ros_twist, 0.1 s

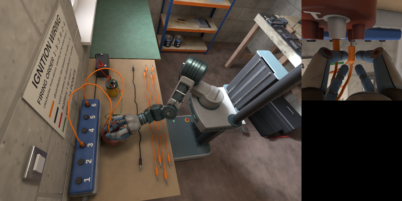R 700 188 982, 94 23 -25, 1 73 68, 30, tips 0 -25 158, 25 0 158, 0 25 158, -25 0 157. Base. Camera 638 479 1715, -20 -53 -83, -98 15 14

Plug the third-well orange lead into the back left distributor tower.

twist: {linear: {x: 0.003, y: 0.000, z: 0.002}, angular: {x: -0.02, y: 0.03, z: -0.01}}
gripper: {position: 0.030}
thumb: {thumb_x: 0.000, thumb_y: 0.000, thumb_z: 0.000}
index: {index_x: 0.000, index_y: 0.000, index_z: 0.000}
middle: {middle_x: 0.000, middle_y: 0.000, middle_z: 0.000}
ring: {ring_x: 0.000, ring_y: 0.000, ring_z: 0.000}
cmd_vel: {linear: {x: 0.000, y: 0.000}, angular: {z: 0.00}}
